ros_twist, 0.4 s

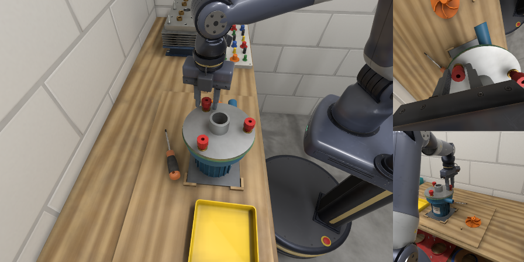R 454 342 212, 1 0 -100, -94 -34 -1, 35. Base. Camera 262 693 596, 33 -52 -78, -85 -53 0

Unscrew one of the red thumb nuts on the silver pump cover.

twist: {linear: {x: 0.000, y: -0.001, z: 0.000}, angular: {x: 0.03, y: 0.01, z: -2.26}}
gripper: {position: 0.035}
cmd_vel: {linear: {x: 0.000, y: 0.000}, angular: {z: 0.000}}
